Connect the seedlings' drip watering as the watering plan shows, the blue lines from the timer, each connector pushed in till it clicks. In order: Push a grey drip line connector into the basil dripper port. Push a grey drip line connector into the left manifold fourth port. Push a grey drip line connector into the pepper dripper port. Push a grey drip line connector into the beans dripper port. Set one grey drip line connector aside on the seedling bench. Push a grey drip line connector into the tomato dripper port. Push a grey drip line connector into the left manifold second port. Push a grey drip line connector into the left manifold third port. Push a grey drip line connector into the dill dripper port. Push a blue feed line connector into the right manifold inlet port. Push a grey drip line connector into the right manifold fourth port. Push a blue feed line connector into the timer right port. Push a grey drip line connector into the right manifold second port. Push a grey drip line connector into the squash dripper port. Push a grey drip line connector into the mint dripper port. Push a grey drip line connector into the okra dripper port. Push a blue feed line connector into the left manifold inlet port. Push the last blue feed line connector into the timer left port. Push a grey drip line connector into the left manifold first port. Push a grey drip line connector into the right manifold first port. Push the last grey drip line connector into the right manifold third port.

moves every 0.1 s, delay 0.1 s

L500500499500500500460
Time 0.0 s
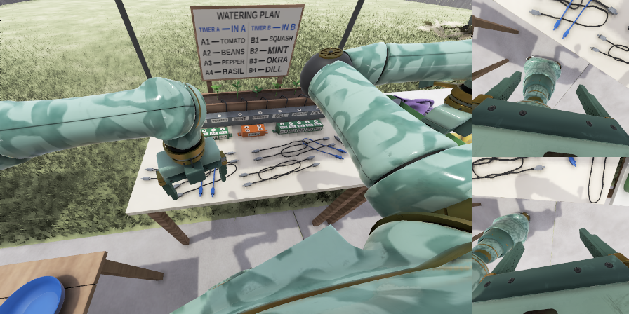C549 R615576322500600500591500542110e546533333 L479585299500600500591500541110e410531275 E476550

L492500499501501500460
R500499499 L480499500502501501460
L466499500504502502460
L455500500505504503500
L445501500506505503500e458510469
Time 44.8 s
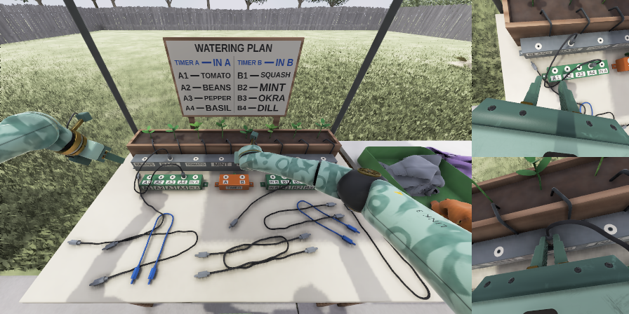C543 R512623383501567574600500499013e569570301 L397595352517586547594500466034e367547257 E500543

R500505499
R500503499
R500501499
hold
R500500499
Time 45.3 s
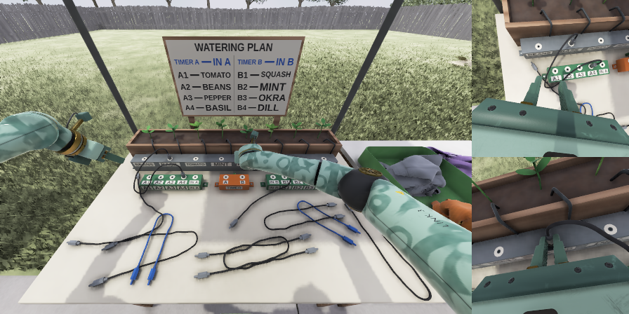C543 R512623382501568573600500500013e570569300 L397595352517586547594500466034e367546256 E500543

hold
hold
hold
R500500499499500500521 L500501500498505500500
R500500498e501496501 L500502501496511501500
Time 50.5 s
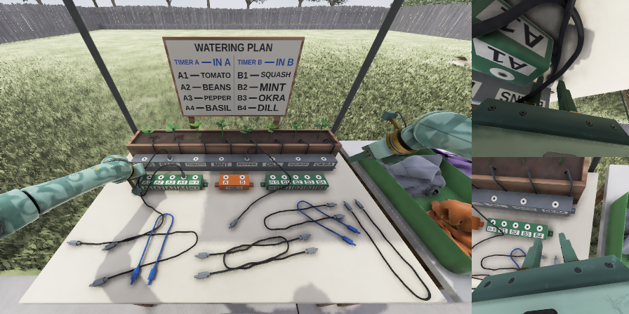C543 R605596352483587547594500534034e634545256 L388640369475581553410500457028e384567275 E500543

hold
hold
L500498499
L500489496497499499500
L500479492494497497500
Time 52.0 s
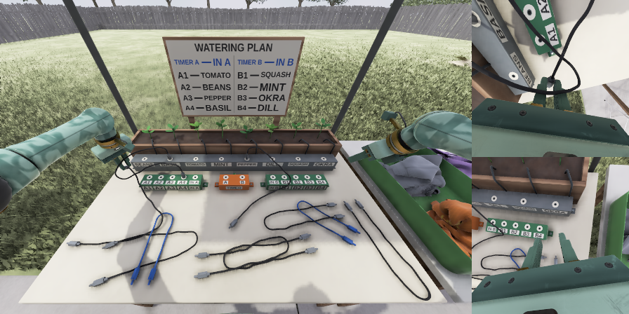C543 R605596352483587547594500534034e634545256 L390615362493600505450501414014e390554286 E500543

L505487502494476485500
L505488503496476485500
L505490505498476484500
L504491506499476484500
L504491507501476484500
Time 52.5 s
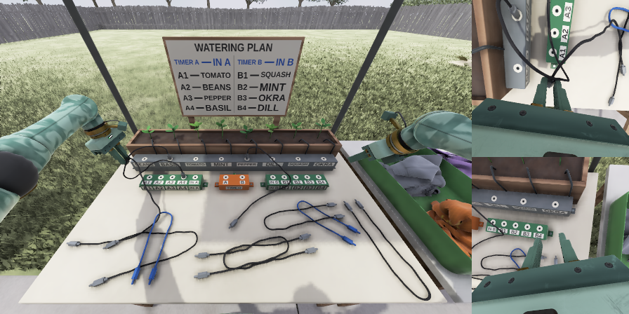C543 R605596352483587547594500534034e634545256 L393609363522598498491500400014e399551294 E500543

L505492508502476485500
L504494509503476485500
L503495510505476485500
L502496511507475485500e467514473
L502497512508475486500e468514471
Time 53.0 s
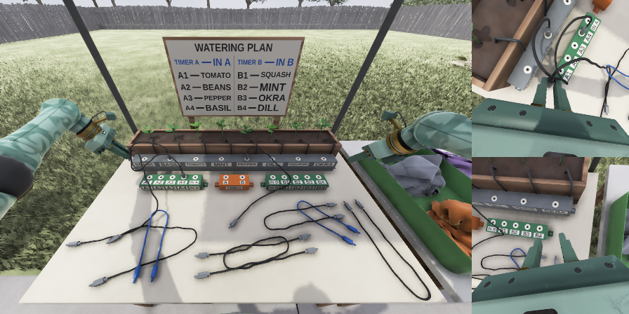C543 R605596352483587547594500534034e634545256 L395605368545588517534500406014e395552290 E500543

L501499513509475486500e473513471
L501500515510475487500
L500503515511477489500
L500507516511478490500
L499511517510480492500
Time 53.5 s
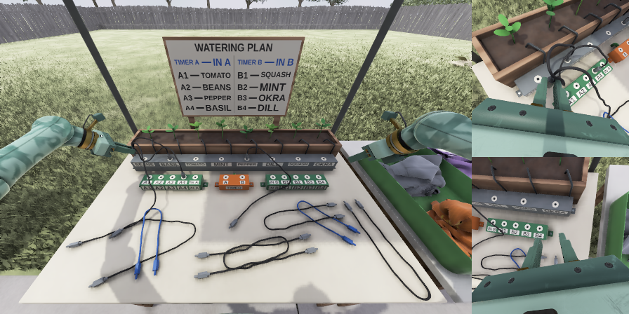C543 R605596352483587547594500534034e634545256 L396605375549572550571500430014e382559277 E500543

L499515516509484495500
L500517513506490497500
L500516509504495499500
L500510505
hold
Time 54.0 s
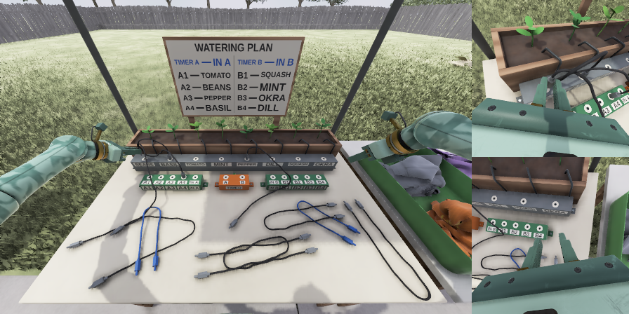C543 R605596352483587547594500534034e634545256 L395613383541560569586500449014e383566274 E500543

hold
hold
hold
L500503500501500498500
L500506500503500497500
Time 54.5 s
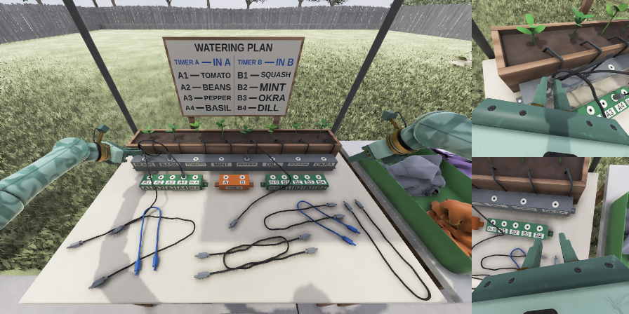C543 R605596352483587547594500534034e634545256 L395614383540559570586501450014e383567274 E500543

L500509499
L500509499502500499500
L500508499
L500508499
L500507500
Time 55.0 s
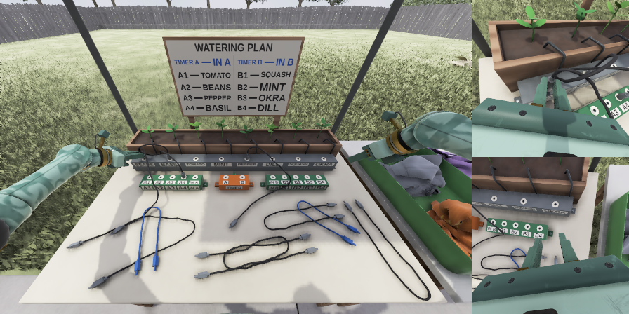C543 R605596352483587547594500534034e634545256 L395618383542556572586500450014e385571274 E500543

L500506500
L500511500
L501514499
L501514499
L501516499
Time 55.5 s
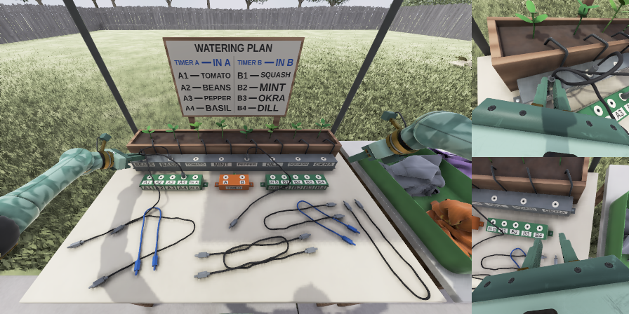C543 R605596352483587547594500534034e634545256 L395621384542554573587500450013e387573275 E500543

L501515499
L501511499497501501500
L501507499
L501503499
L501501499
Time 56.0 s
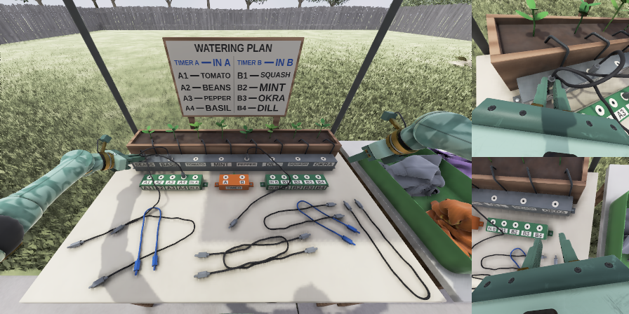C543 R605596352483587547594500534034e634545256 L394622384542554573587500450013e388574276 E500543

L501499499
hold
hold
L502498499500500500521
hold
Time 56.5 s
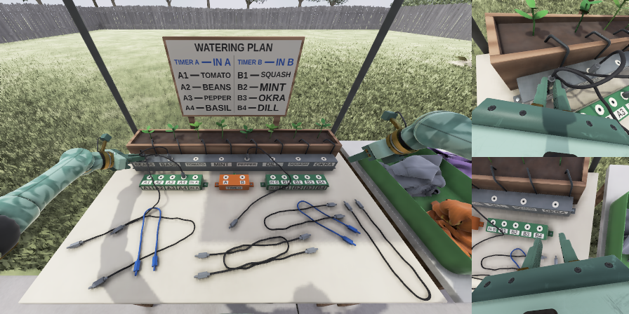C543 R605596352483587547594500534034e634545256 L395622383542556572586500450015e387573275 E500543

hold
hold
L499500500
L497497496
L494493490500499500500
L489487481499500501500e477488479
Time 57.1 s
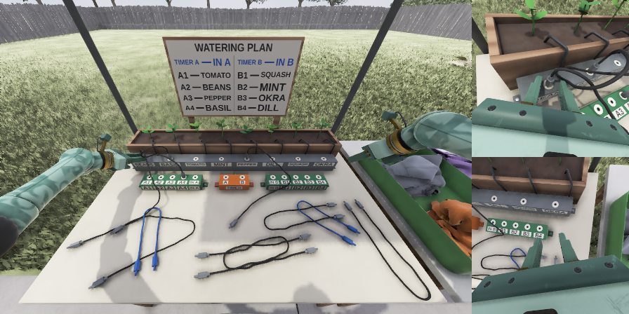C543 R605596352483587547594500534034e634545256 L395621383542556572586500450034e386572274 E500543

L486483471497501501500
L484481459492504504500
L483482448487507508500
L484486443482509512500
L485492441478511515500
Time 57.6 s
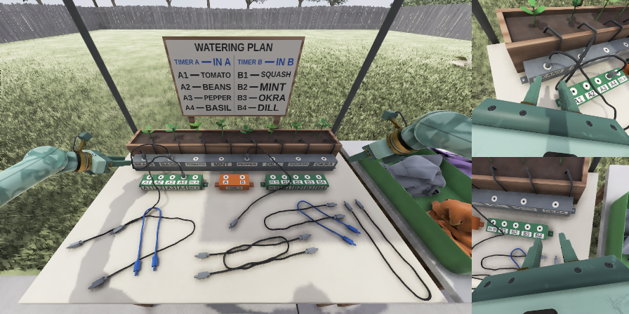C543 R605596352483587547594500534034e634545256 L387613366541565564584500446034e372562260 E500543

L487497444477511516500
L487501447477511518500
L489503450478511519500
L489503453479511520500
L490505455479511521500
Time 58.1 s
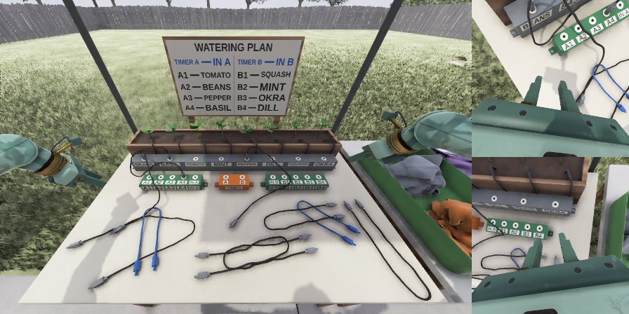C543 R605596352483587547594500534034e634545256 L381612338524593527573501431034e366550250 E500543

L489506456480511521500
L490507458481511522500
L490508460481511523500
L490509462482510524500
L491511464483510524500
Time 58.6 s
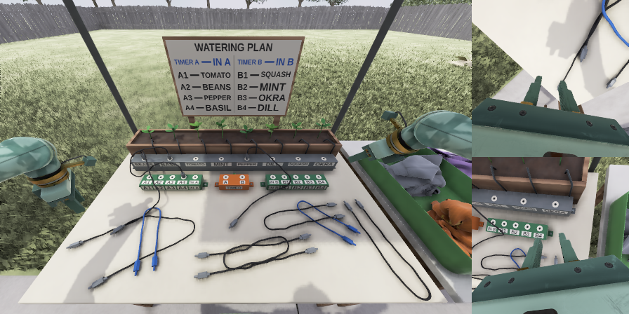C543 R605596352483587547594500534034e634545256 L376615315488599493558501418034e365549249 E500543

L491513467485509524500
L492515471486508524500e505508512
L493517477488507521500
L495518484491506518500
L497517489493503513500
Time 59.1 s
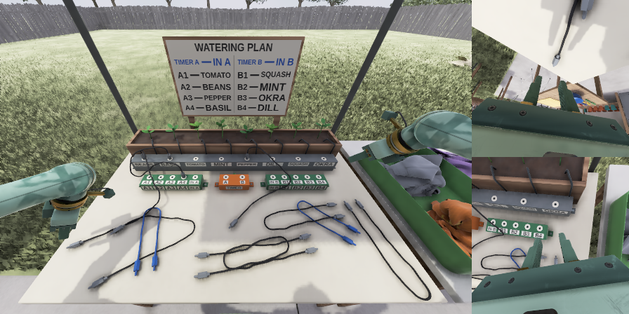C543 R605596352483587547594500534034e634545256 L371623300448581474545501410034e367553253 E500543

L498515494495502510500
L499509497
L500504499
hold
hold
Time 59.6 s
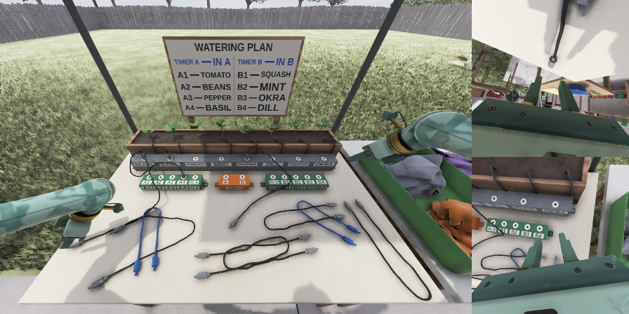C543 R605596352483587547594500534034e634545256 L370629296436571471541500409034e370558258 E500543

hold
L500505500500499500494
L499510501
L499514501
L500515501
L500514500
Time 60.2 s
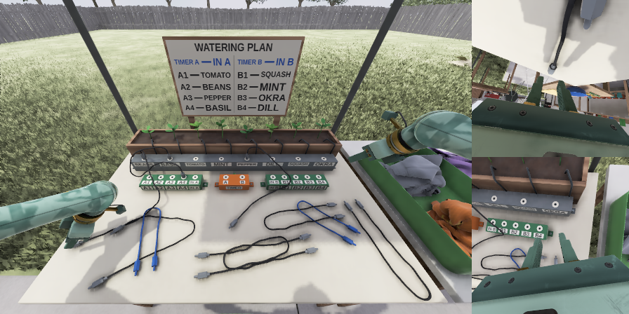C543 R605596352483587547594500534034e634545256 L370634297436571470542500409028e371560259 E500543

L500512500
L500509500
L500506500
hold
L500501500
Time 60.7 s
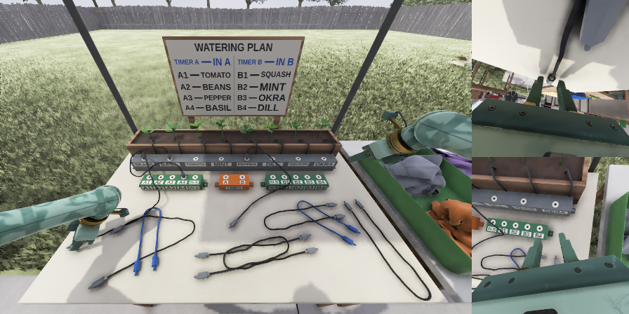C543 R605596352483587547594500534034e634545256 L370639297436571470542500409028e373563260 E500543

L500500500
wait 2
L500501499500499500472
L500503499
hold
L500500500
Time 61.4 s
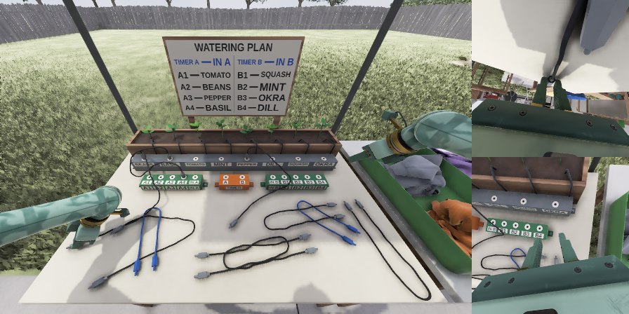C543 R605596352483587547594500534034e634545256 L370640297436571470543500410014e373563260 E500543

L502491501502499496500
L506480504505498491500
L512472509507495486500
L517470514509491482500
L522473520512487480500
